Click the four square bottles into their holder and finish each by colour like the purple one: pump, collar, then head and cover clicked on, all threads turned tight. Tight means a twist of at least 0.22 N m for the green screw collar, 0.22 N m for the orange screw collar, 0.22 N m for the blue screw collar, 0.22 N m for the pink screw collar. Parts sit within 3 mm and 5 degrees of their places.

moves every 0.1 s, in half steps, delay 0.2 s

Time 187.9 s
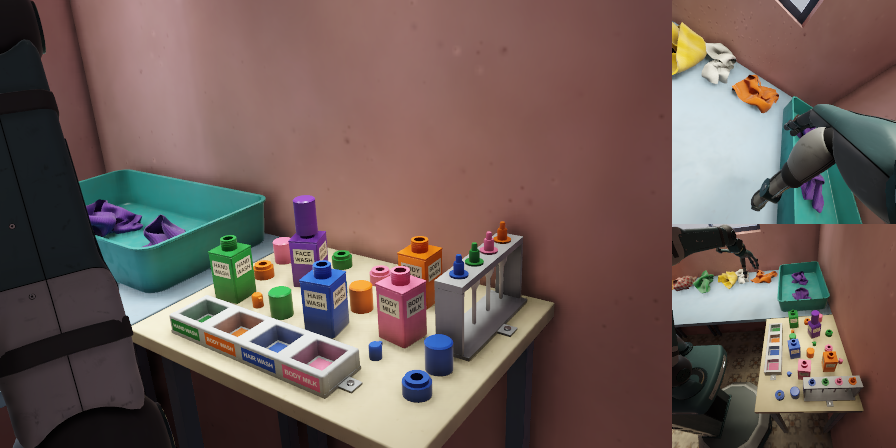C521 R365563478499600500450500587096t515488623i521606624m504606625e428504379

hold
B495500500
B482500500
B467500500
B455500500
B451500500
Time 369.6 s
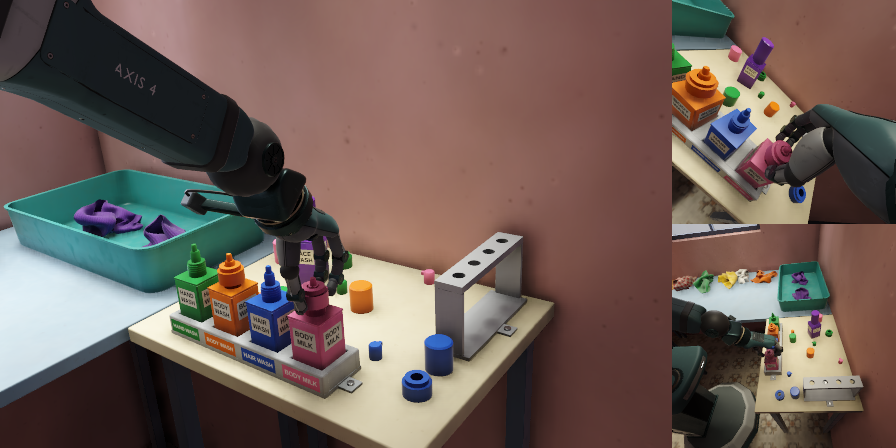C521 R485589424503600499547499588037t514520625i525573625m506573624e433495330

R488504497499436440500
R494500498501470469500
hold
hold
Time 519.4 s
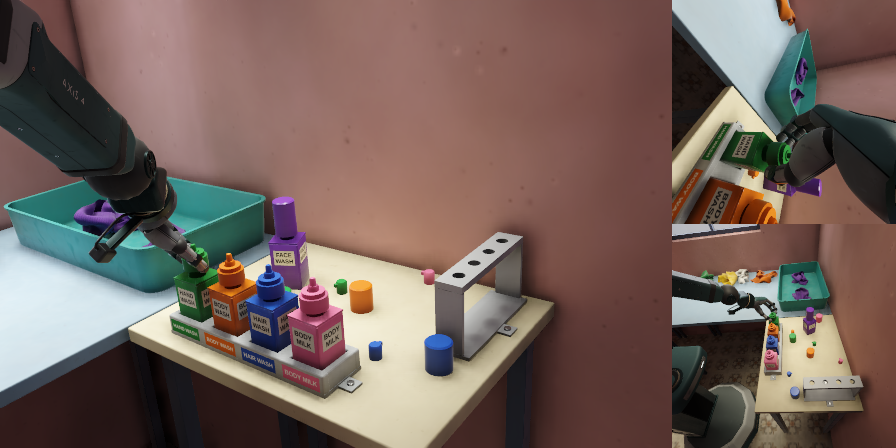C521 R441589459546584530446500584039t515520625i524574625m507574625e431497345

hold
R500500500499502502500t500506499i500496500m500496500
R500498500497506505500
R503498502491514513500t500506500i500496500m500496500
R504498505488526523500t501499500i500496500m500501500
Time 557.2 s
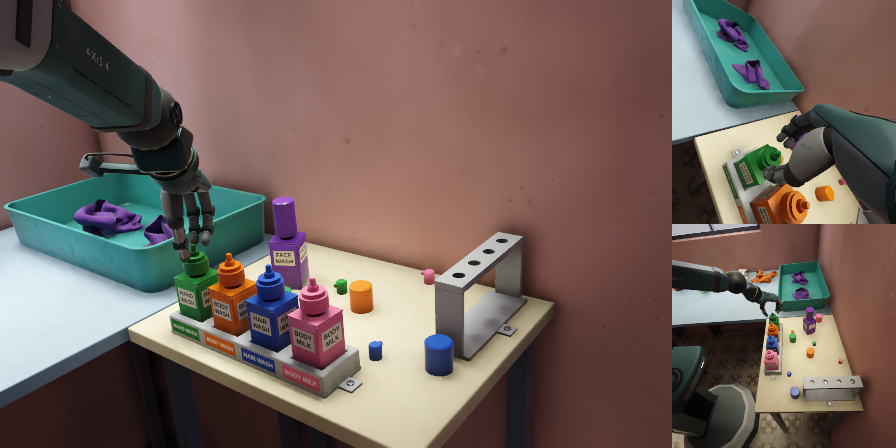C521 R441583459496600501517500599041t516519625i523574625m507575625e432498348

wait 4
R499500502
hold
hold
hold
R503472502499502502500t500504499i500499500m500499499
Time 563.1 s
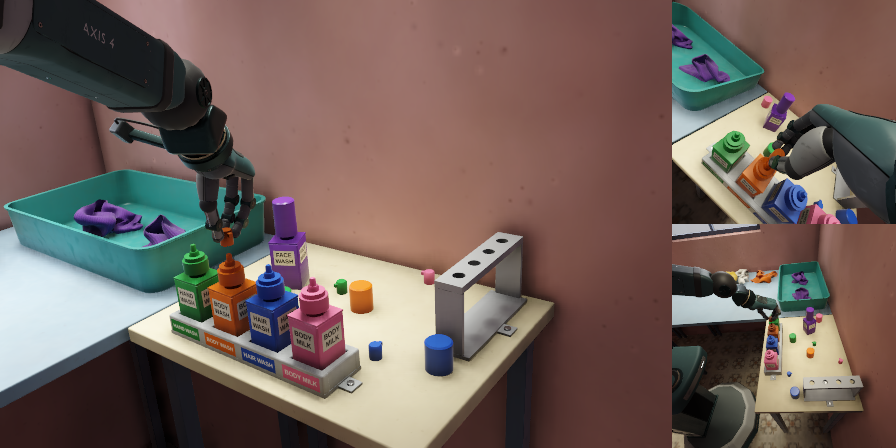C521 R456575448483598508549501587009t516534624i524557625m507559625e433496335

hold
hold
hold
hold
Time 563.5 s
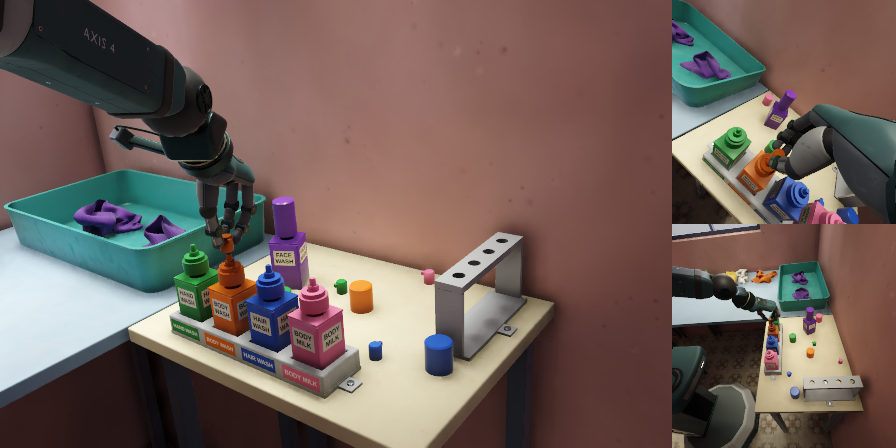C521 R456576447483598508549502587009t516534624i524557625m506559625e433496335

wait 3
R501504503499498497500
R501508503498494496500
R499508502
R500506500
R500506500
R500506500
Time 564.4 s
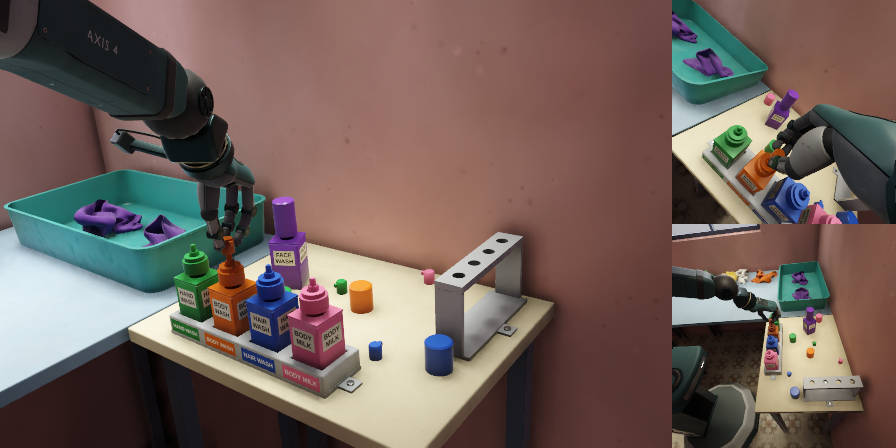C521 R456577448484599506546502589009t516534624i524557625m506559625e433496337

R500506500
R500508500
R500510500t501516495i498492498
R498512499t501519493i498491497m500490495
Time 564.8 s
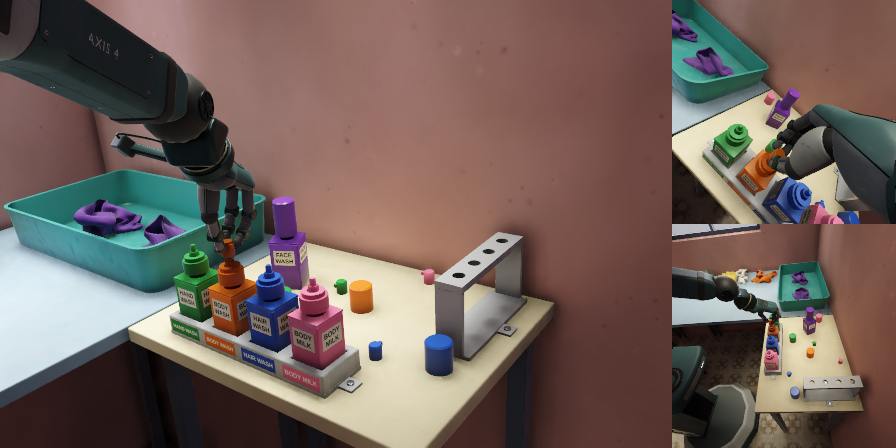C521 R456578448484599506546502589009t516534624i524557625m506559625e433496337

R499514497t501521492i497490496m500489494
R501516498t502522492m500488494
R500516500i498490496
R498516499
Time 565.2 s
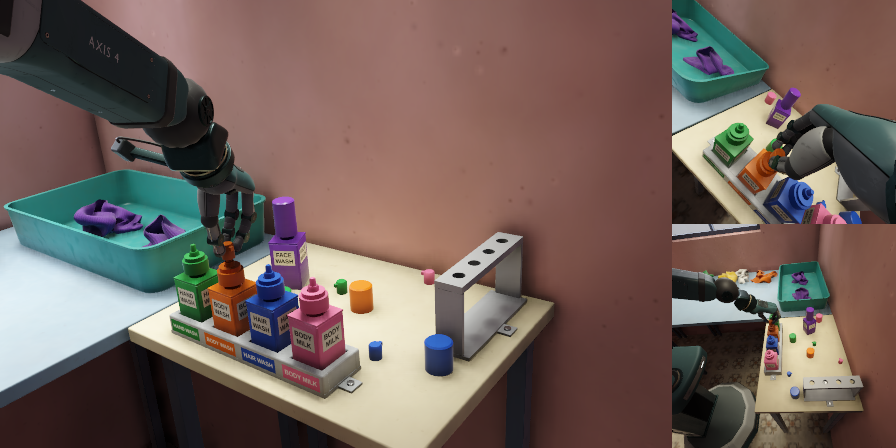C521 R456579448484599507546501589009t516534624i524557625m506559625e433496337

R499516497
hold
hold
hold
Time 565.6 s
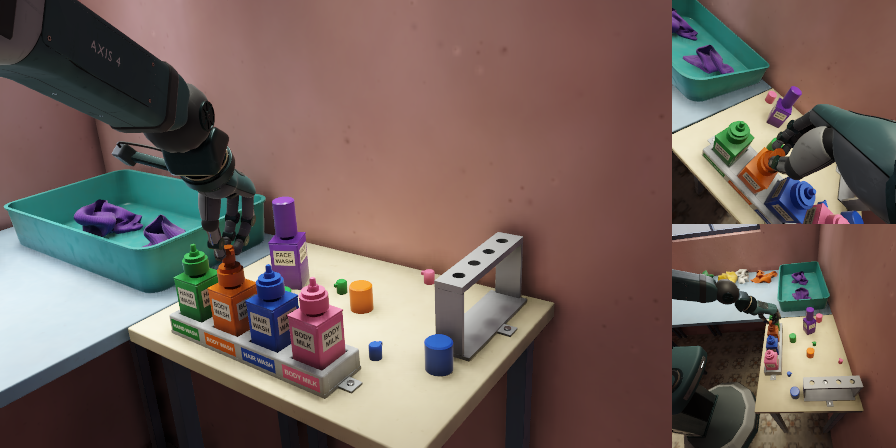C521 R456581448484599507546501589009t516534624i524557625m508559625e433496338

Rt500511497i499495499m499494498
Rt500499500i500499500m500499500
Rt500498500i500502500m500502500
Rt500496500i500504500m500504500
Rt500491500i500512500m500511500
Rt499489500i500514500m500513500
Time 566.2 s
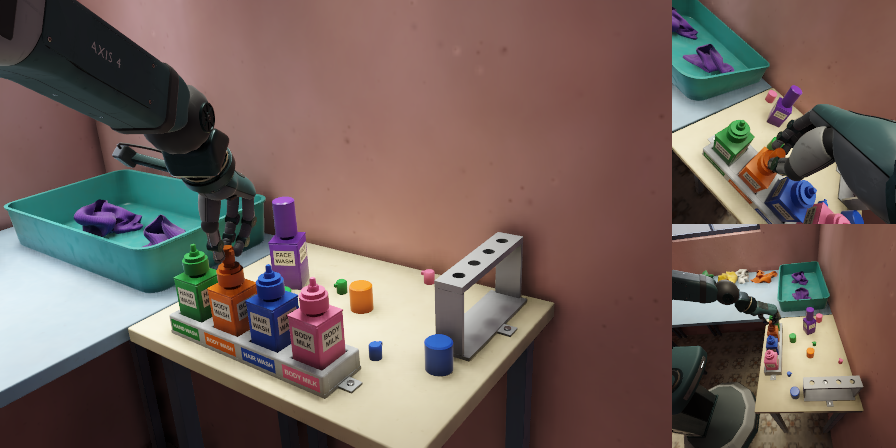C521 R456581447484599506546502589013t516531624i524558625m508561625e433496338

Rt499493500i499510500m499508500
Ri499504500m499502500
hold
hold
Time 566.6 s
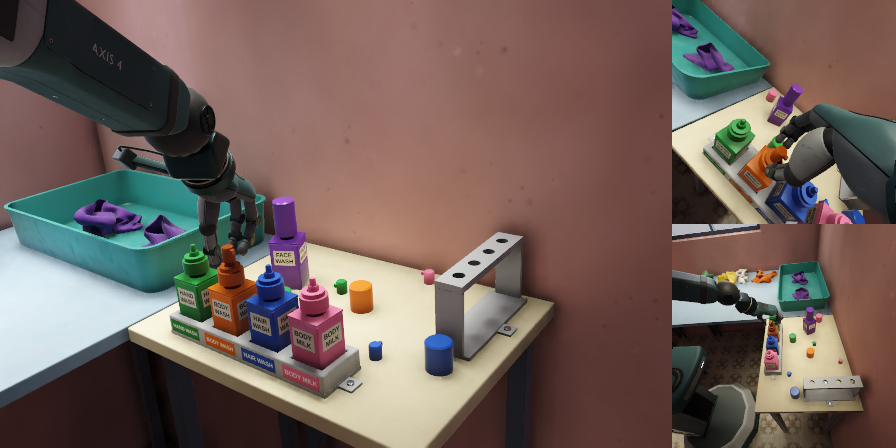C521 R456582447484599506546502589035t515522624i524572625m507572625e433496338

R501484503
R504454505501498498500
R518444516499494494500
R537456536497488486500
R553488554496480481500
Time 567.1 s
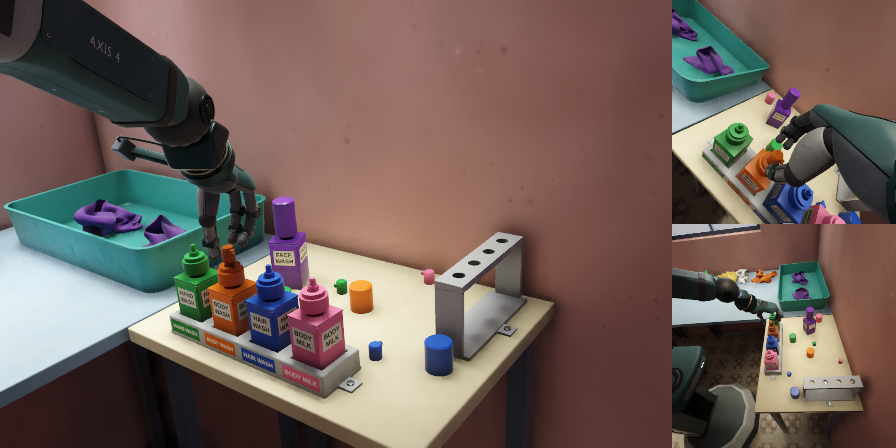C521 R456577448485599506546501589035t515521624i524572625m507572625e433496337

R564522563494476477500
R569544566495474475500
R570552569495474475500
R568554565495474475500
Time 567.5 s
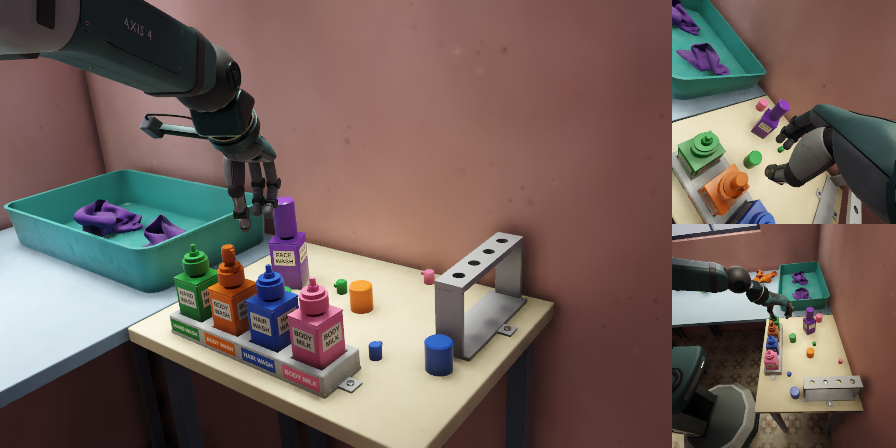C521 R467574458497600501533500594035t515521624i524572625m507571625e437498347

R569558563495474475500
R560562558496476476500
R550570549496478481500
R539576535498484484500
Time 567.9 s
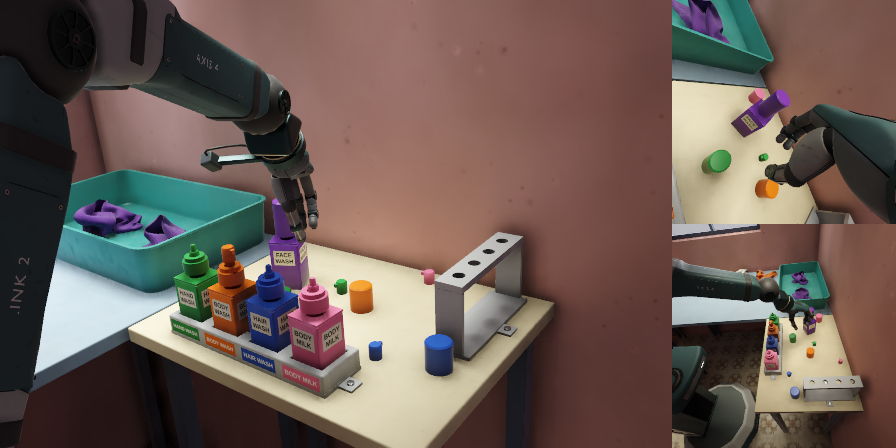C521 R483586472516599498514500599035t515521624i524572625m507571625e445507365

R526578522499490490500
R512564510499494494500
R504542505
R502522501
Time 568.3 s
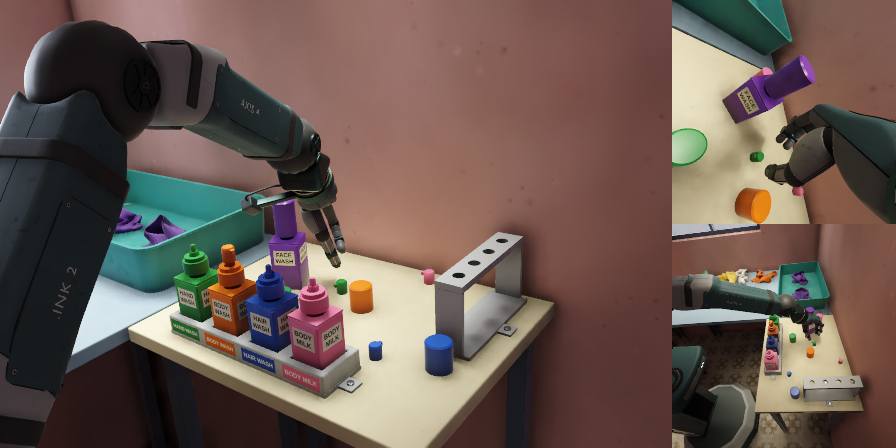C521 R492602481527596497502502600035t515521624i524572625m507571625e450516377

hold
R498502499
hold
hold
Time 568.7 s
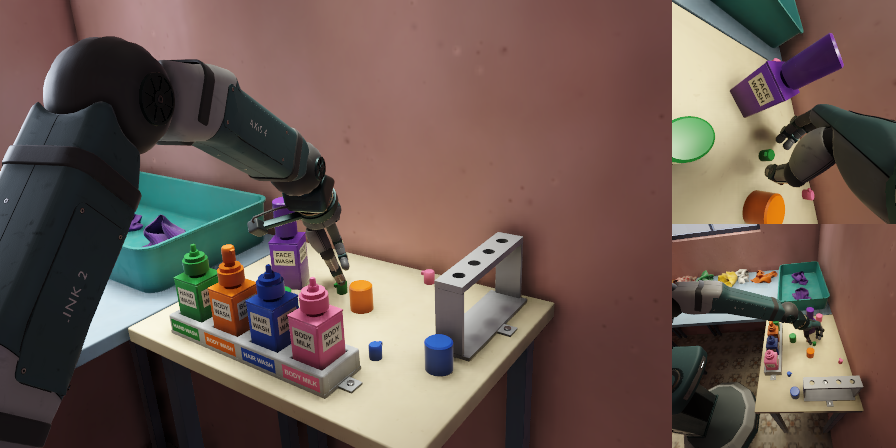C521 R493608481528596497501503600035t515521624i524572625m507571625e452519379

hold
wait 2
R500518500t500506500i500496500m500496500
R500532500
R500524500i500496500m500496500
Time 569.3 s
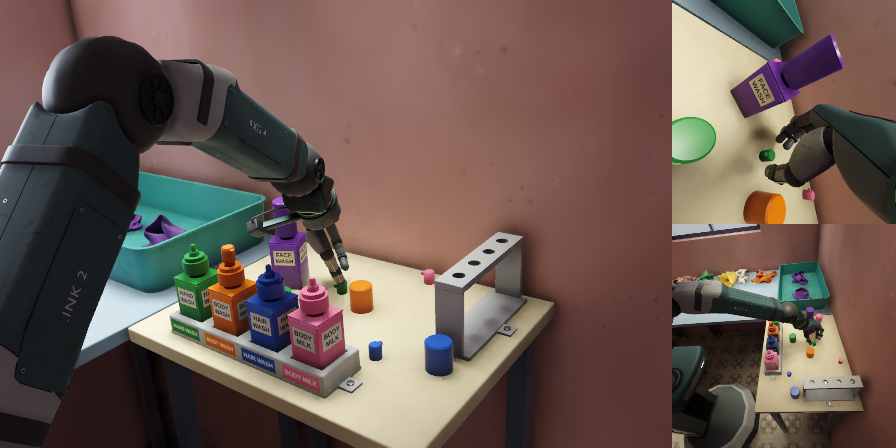C521 R492608481528596498501502600035t515522624i524572625m507571625e451519379

R500508500t500504500i500496500m500496500
Rt500504500i500496500m500496500
Rt500504500i500496500m500496500
Rt500504500i500496500m500496500
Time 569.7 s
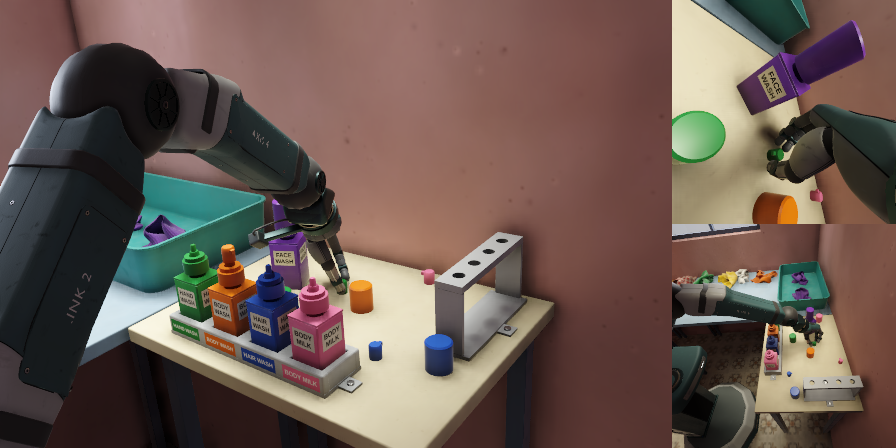C521 R492612481528596498501502600024t515528624i524567625m507567625e452520381

Rt500504500i500496500m500496500
Rt500504500i500496500m500496500
Rt500499500i500496500m500501500
Ri500495500m500501500
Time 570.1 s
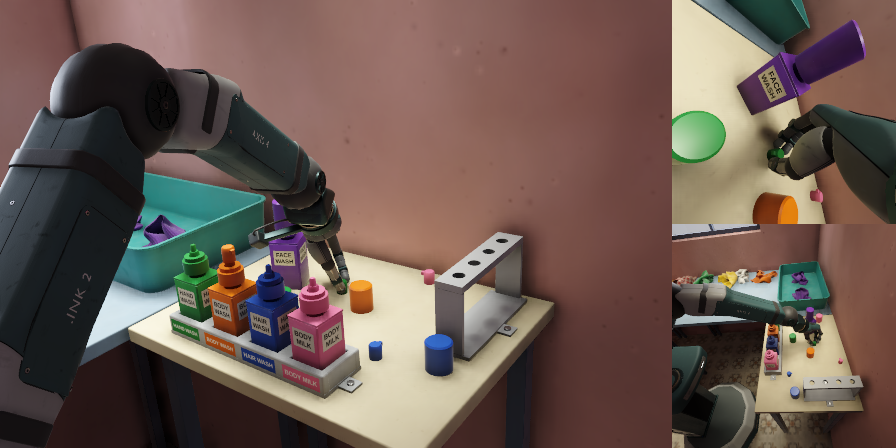C521 R492613481528596497501502600014t516532624i524561625m507562625e452520381

Rt500505498i500499499m500497499
Rt501515495i499496498m499493497
R501494498t501516495
R501470498t501515495i499494498m500493497
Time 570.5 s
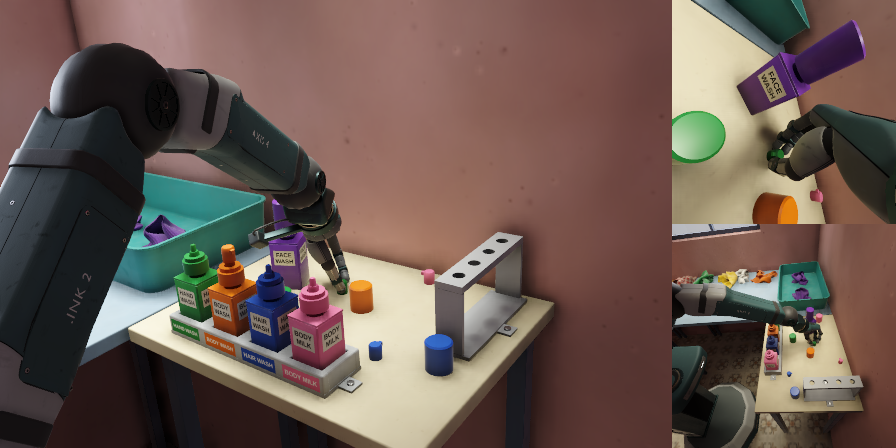C521 R492613481528596498501502600012t515532624i524559625m507561625e452520381

R498440499t501515495m500492497
R496420500i499493498
R492410497
R485408493502500501500
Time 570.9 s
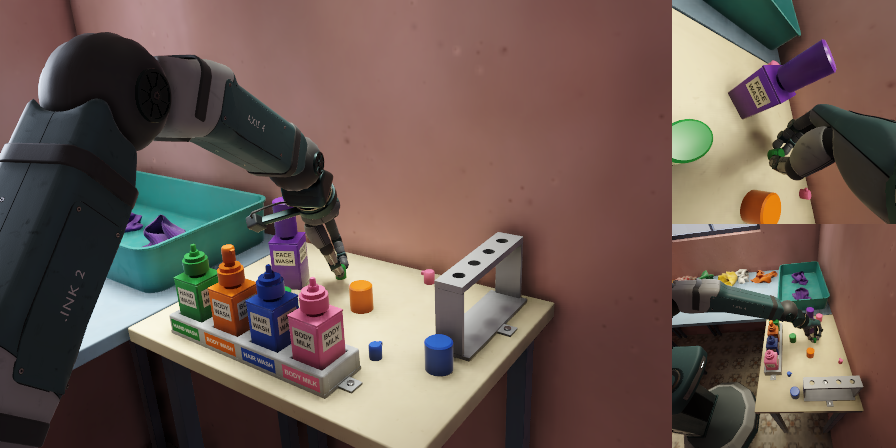C521 R492604481528596498501502600010t516535623i524559625m506561625e451518378

R476408489502498501500
R461414482
R447424475501496503500
R428446468501494503500
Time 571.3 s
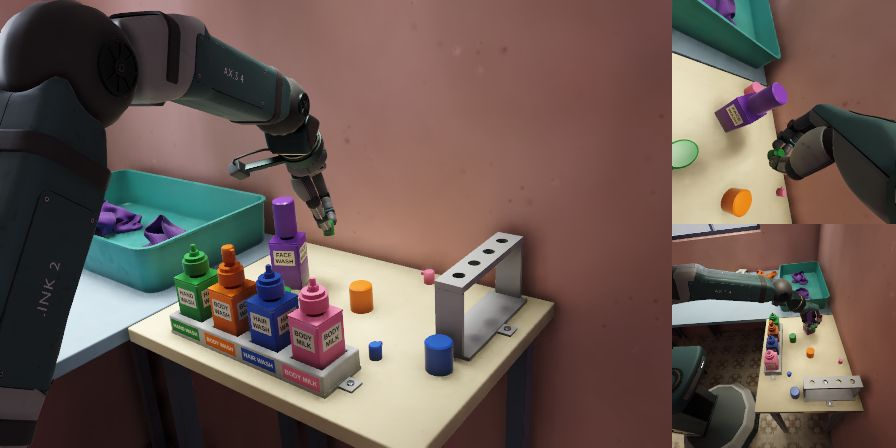C521 R488584479528596499500501600010t515535624i524558625m506560625e448511372

R412468462500492504500
R406486458501492506500t502516495i498493497m499491496
R401494458501492506500t502518494i498492497m499490496
R401498458501490506500t502520492i498491496m500489495
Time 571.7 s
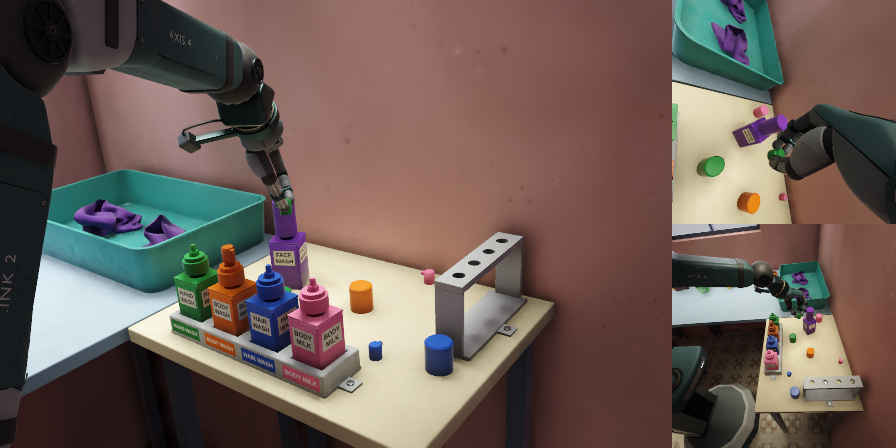C521 R474574473526597501495501600010t515535624i524558625m506560625e441504361

R403502459500490504500t502521492i498490496m500489495
R411506464500490504500
R424510470500490504500
R448512481
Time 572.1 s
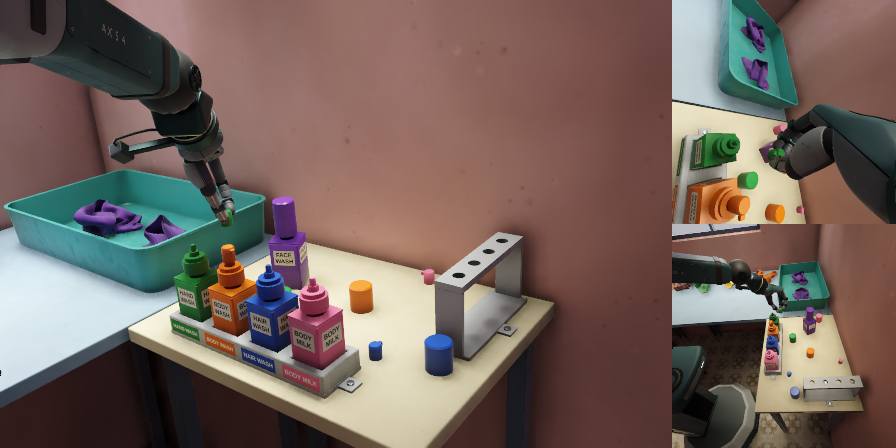C521 R451573463522597504487499599009t516535624i524558625m507560625e434499349

R470510490
R488508497499498502500t502518494i499492497m499490496
Rt501514495i499494498m500492497
R498502499500500500500
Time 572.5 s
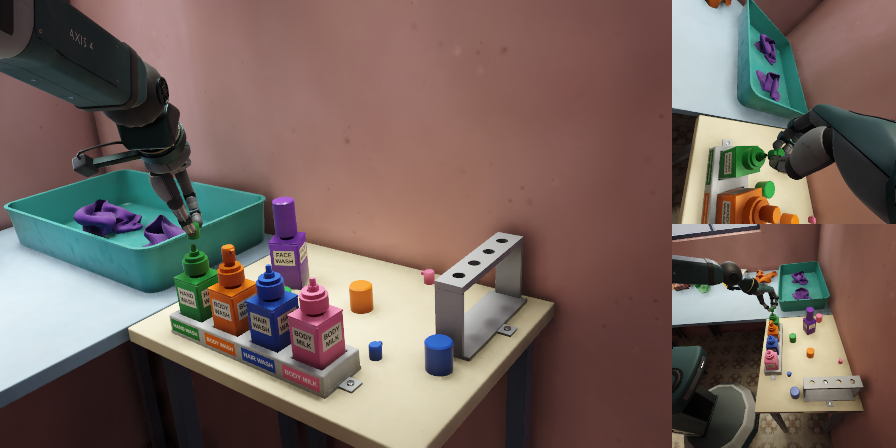C521 R441576459520598505483499599009t516535624i523558625m506560625e432497345

hold
hold
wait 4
R497506501500494496500
R496512500501488491500
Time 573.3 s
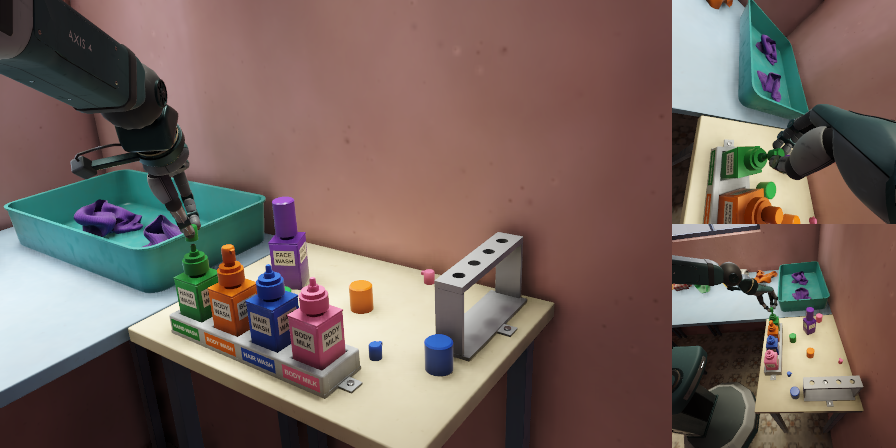C521 R441576459520598505483499599010t516535624i524558625m507560625e432497345

R497510501503490492500
R500506500
R501506498500500500500
R500506500
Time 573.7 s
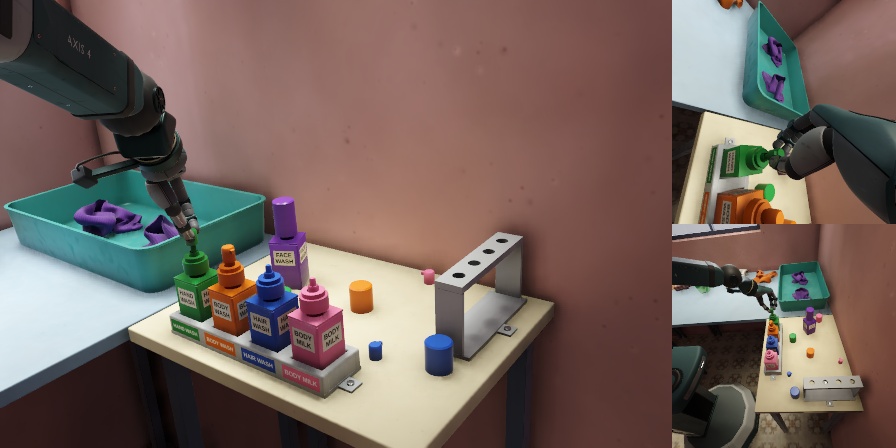C521 R441578459524597507477499597010t516535624i524558625m507560625e431497345

R500506500
R500508500t501515495m499491496
R501512498t502518494i498492497m499490495
R499514497t502520493i498491497m499489495
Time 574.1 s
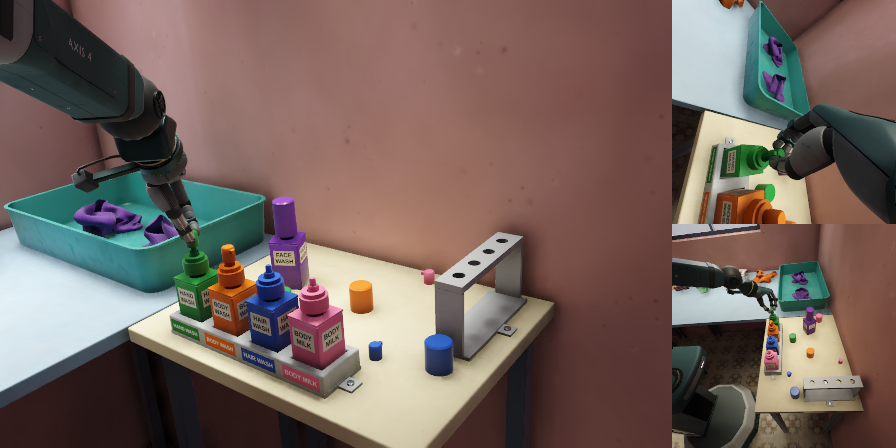C521 R441579459524597507477498597010t516535624i524558625m507560625e431497345

R498516499t502521493m499488495
R500516500t502521492m499489495
R501516498
R501518498
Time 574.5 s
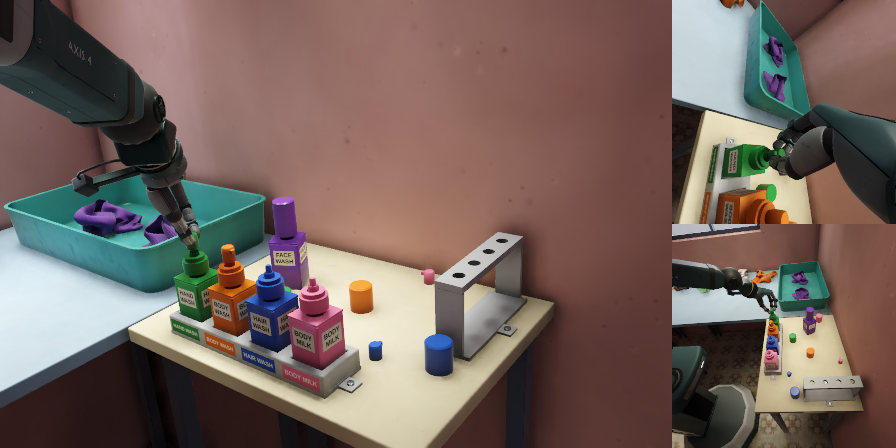C521 R441580459524597508477498597009t515535624i523558625m506560625e431497345

hold
hold
R500512500
R500508500
R500504500
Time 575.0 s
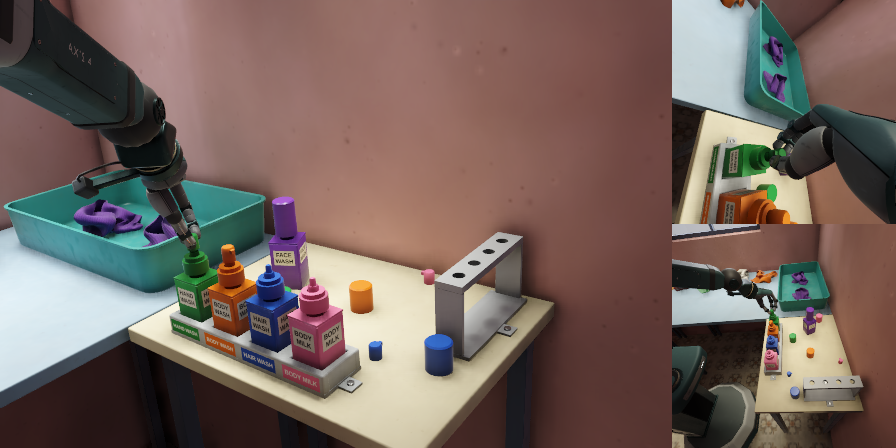C521 R441580459524597508477498597009t515535624i523558625m506560624e431497345

R500502500
R501502498
hold
hold
Rt502515495i499493497m500491496
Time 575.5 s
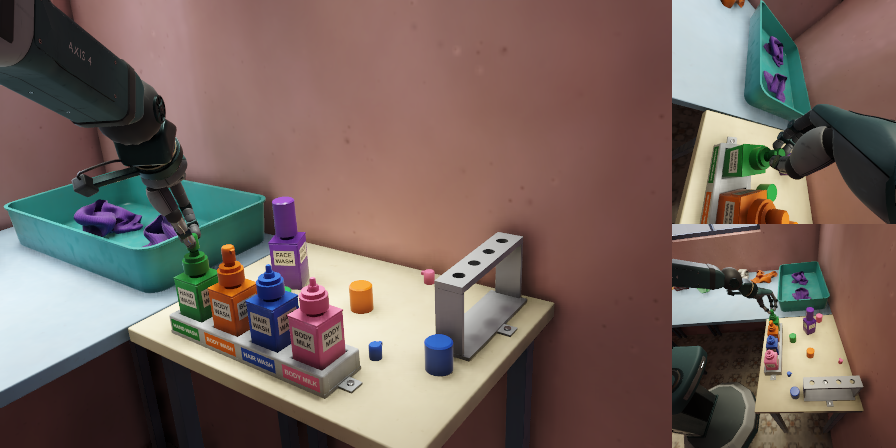C521 R441580459524597507477498597009t515535624i523558625m506560624e431497345

Rt500505499i500497499m500497499
Rt500499500i500501500m500501500
R500502500t500497500i500503500m500503500
Rt500495500i500505500m500505500
Rt500493500i500508500m500507500
